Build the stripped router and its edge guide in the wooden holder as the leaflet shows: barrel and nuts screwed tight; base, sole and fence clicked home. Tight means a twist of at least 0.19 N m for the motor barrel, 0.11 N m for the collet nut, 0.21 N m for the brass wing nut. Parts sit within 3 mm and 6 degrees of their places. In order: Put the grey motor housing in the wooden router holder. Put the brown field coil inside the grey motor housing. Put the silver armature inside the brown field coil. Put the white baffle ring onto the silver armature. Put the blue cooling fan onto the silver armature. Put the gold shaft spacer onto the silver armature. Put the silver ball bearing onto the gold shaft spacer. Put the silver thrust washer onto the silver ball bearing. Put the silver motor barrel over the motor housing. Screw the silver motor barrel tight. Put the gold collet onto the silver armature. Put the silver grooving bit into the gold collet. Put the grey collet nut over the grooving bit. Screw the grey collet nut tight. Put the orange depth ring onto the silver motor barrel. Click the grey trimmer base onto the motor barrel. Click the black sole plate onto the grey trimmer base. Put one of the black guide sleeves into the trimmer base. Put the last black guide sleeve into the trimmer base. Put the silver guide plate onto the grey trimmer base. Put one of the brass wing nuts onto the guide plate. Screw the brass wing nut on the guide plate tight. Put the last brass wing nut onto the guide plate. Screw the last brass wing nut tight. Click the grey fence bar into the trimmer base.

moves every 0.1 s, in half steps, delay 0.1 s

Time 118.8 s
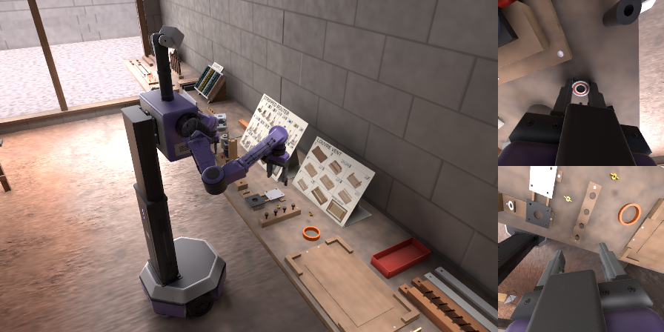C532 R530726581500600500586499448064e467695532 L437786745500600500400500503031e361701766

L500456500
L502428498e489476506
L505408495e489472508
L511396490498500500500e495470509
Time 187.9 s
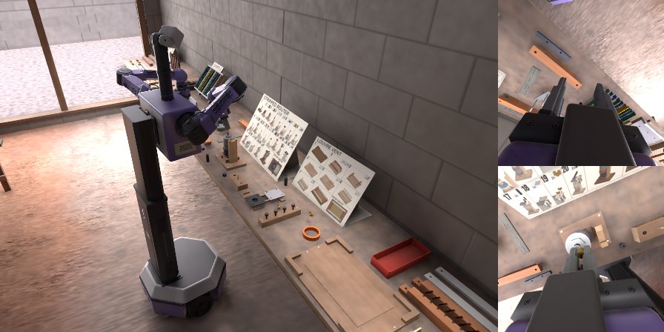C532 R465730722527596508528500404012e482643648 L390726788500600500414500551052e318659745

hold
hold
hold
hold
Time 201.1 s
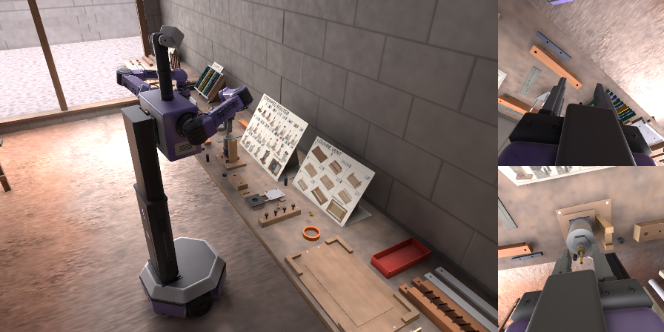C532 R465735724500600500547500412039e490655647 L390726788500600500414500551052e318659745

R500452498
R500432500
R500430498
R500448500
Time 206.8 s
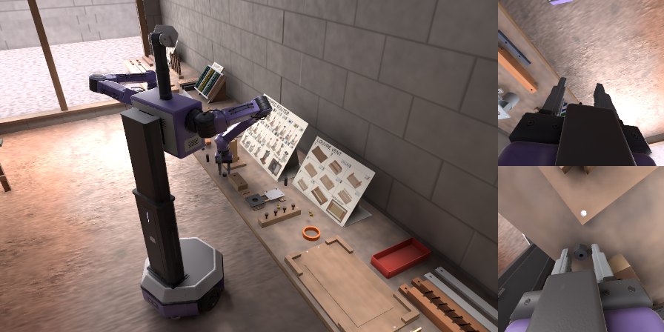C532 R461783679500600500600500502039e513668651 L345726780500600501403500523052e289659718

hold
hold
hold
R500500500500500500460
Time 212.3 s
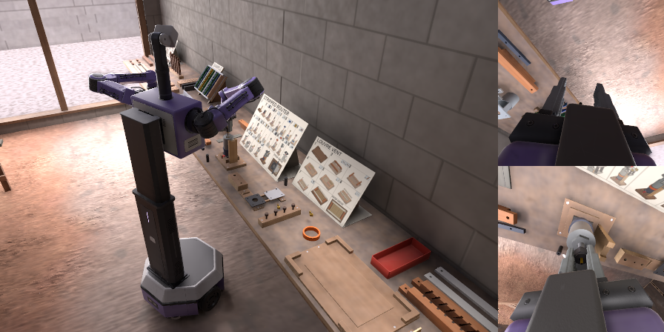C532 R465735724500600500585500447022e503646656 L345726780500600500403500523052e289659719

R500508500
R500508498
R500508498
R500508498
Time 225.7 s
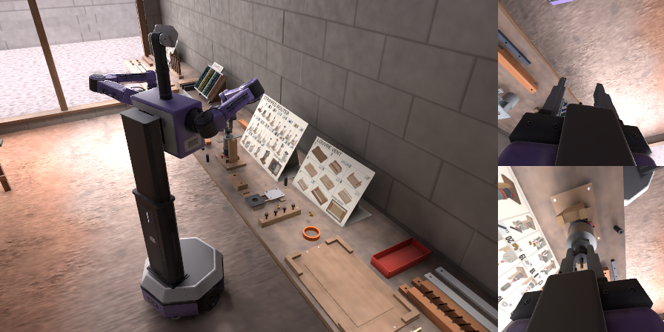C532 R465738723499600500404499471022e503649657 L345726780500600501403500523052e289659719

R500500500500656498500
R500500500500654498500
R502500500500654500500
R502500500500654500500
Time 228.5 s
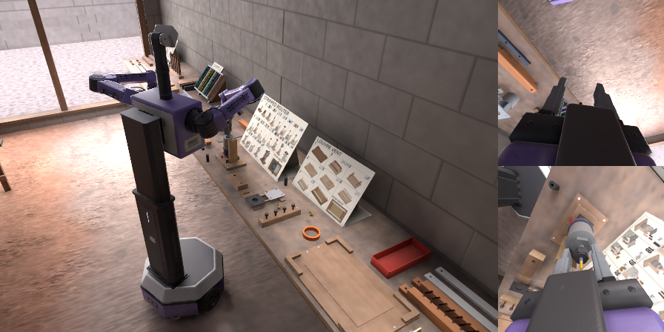C532 R465738724500600500514500599037e503649657 L345726780500600500403500523052e289659719

R500500500500346500500
R502500500500346500500
R502500500500346500500
R500500500500346500500
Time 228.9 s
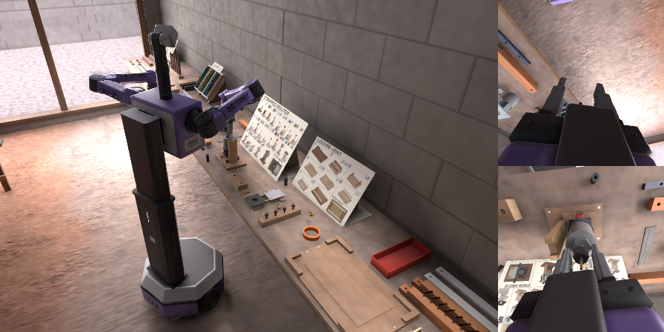C532 R465738724500600500436500577037e503649657 L345726780500600500403500523052e289659719

R500500498500346500500
R500500498500344500500
R500500500500344500500e496492501
R500498500500346500500
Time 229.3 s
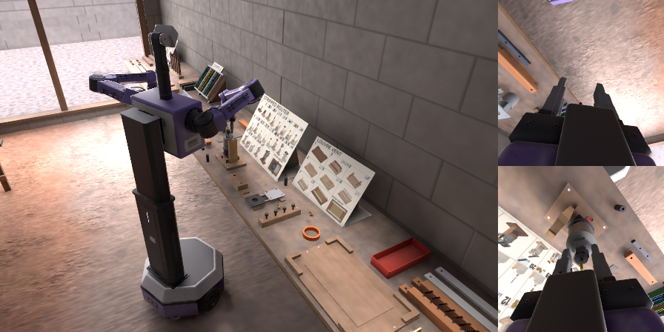C532 R465738723500600500401500514037e503649657 L345726780500600500403500523052e289659719

R500498500500346500500
R500500500500346500500
R500500500500346500500
R500500500500346500500
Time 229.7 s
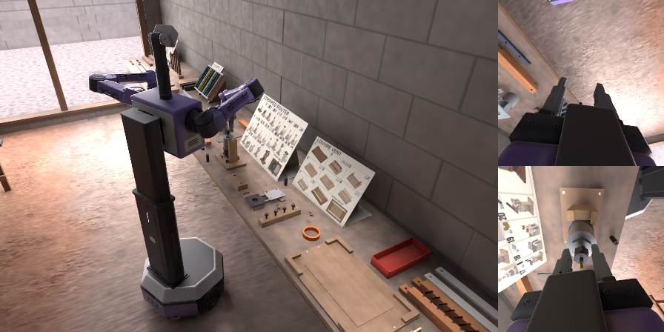C532 R465738724500600500431500428037e503648657 L345726780500600500403500523052e289659719

R500500500500346500500
R500500500500346500500
R500500500500344500500
R500500498498346500500
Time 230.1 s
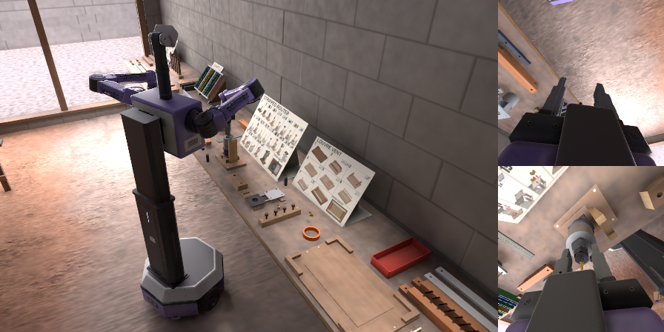C532 R465738724500600500508500400037e503649657 L345726780500600500403500523052e289659719

R500500498498358500500
R500500500500378500500
R500500500500416500500
hold
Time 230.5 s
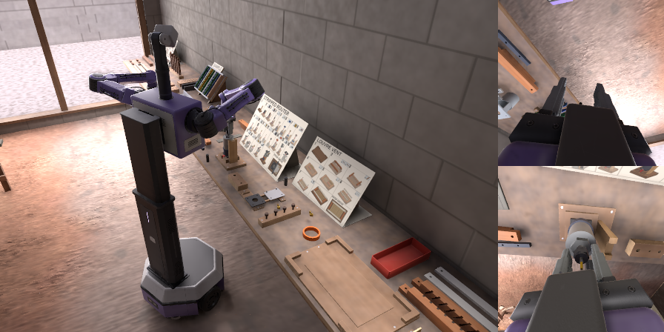C532 R465738724500600500574500433037e503649657 L345726780500600500403500523052e289659719

hold
hold
hold
hold
R502500500500500500463
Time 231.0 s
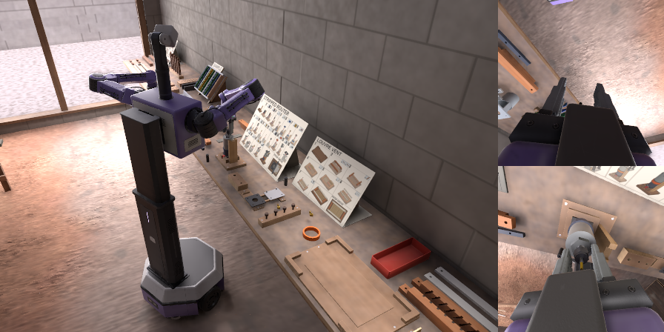C532 R465738724500600500582500443037e503649657 L345726780500600500403500523052e289659719

hold
hold
R500500500500506500500
R500500500500534500500
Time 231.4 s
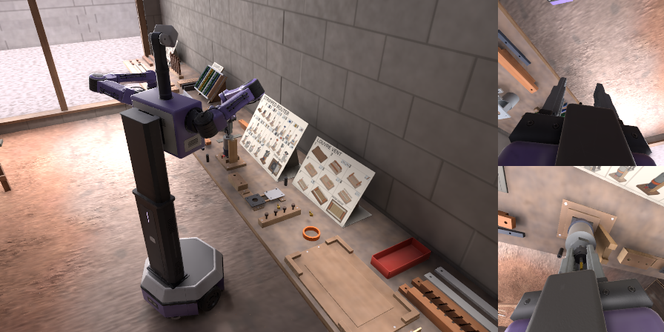C532 R465738724500600500582500443022e503649657 L345726780500600501403500523052e289659719

R500500500500568500500
R500500500500604500500e496494501
R500500500500628500500
R500500500500642500500
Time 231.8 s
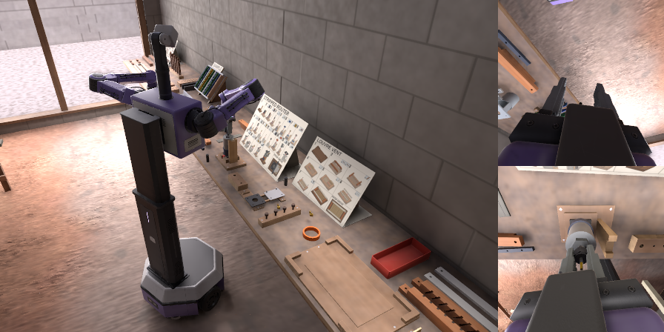C532 R465738724500600500555500417022e503649657 L345726780500600500403500523052e289659719

R500500500500648500500
R500500500500650500500
R500500500502650500500
R500500500502650500500
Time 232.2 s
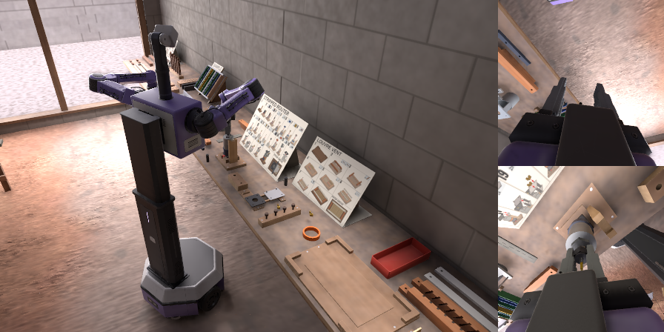C532 R465738724500600500479500402022e503648657 L345726780500600501403500523052e289659719

R500500500502650500500
R500500500500650500500
R500500500500650500500
R500500500500652500500e498496500
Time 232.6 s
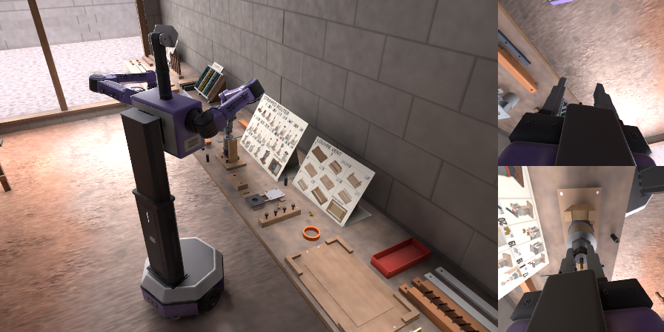C532 R465738723500600500420500440022e503649657 L345726780500600501403500523052e289659719

R500500500502652500500
R500500500502652500500
R500500500500650500500
R502500500500650500500
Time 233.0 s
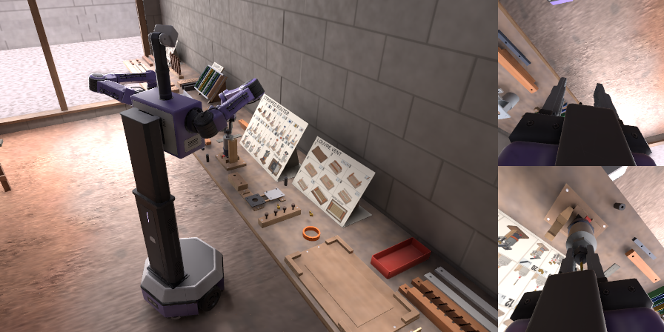C532 R465738723500600500404500528022e503649657 L345726780500600501403500523052e289659719

R502500500500650500500
R500500500500650500500
R500500500500650498500
R500500500500652498500
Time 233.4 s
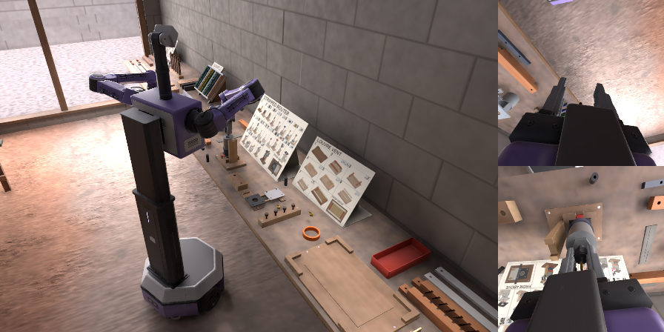C532 R465738723500600500455500589022e504649657 L345726780500600500403500523052e289659719

R500500500500650500500e498496500
R502500500500640500500
R502500500500620500500
R500500500500584500500
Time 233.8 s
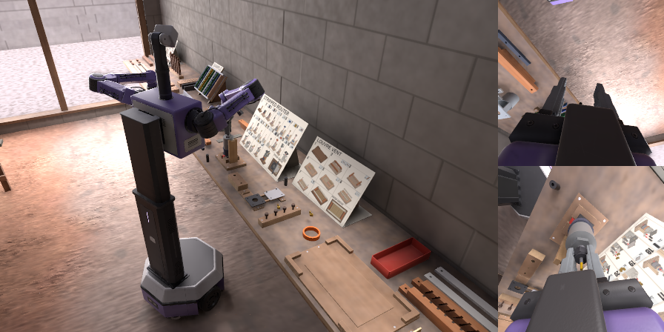C532 R465739724500600500532500595022e503649657 L345726780500600501403500523052e289659719

hold
hold
hold
hold
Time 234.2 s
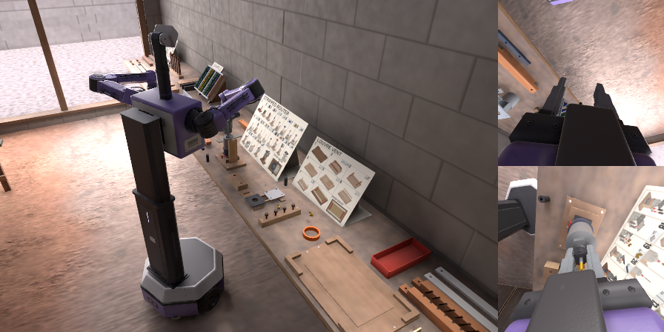C532 R465739724500600500557500583022e503649657 L345726780500600500403500523052e289659719

hold
R500500500500500500515
R502500500500494500500
R502500500500466500500
R500500500500432500500
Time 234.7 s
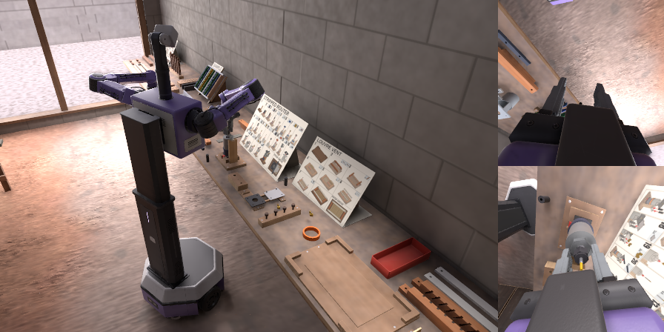C532 R465739724500600500556500583037e503649657 L345726780500600500403500523052e289659719

R500500498500398500500
R500500500500376500500
R500500500500362500500
R500500500500358500500
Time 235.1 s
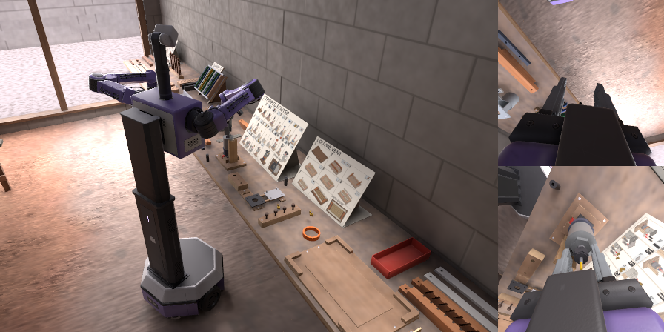C532 R465739724500600500514500599037e503649657 L345726780500600500403500523052e289659719

R500500500500354500500
R500498500500354500500
R500498500500354500500
R500500500502354500500
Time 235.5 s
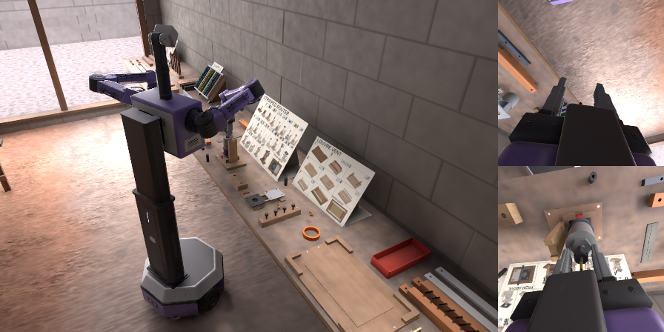C532 R465739724500600500448500586037e503649657 L345726780500600500403500523052e289659719

R500500500502354500500
R500500498500354500500
R500500498500354500500
R500500500500354500500e496494501
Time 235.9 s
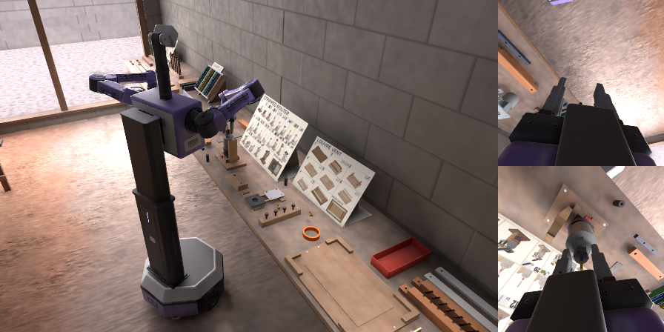C532 R465739724500600500401500513037e504649657 L345726780500600500403500523052e289659719

R500500500500354500500
R500500500500354500500
R500500500500354500500
R500500500500354500500
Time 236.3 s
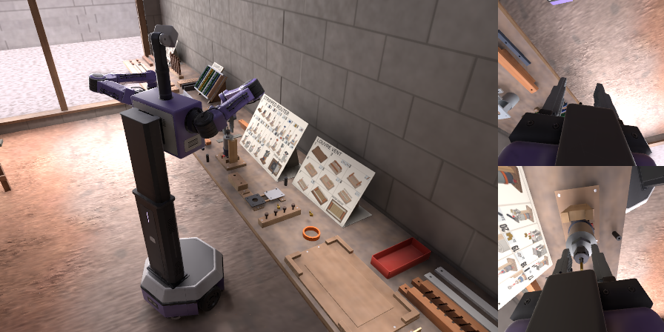C532 R465739724500600500421500438037e503649657 L345726780500600500403500523052e289659719

R502500500500354500500
R502500500500356500500
R500500500500364500500
R500500500500380500500
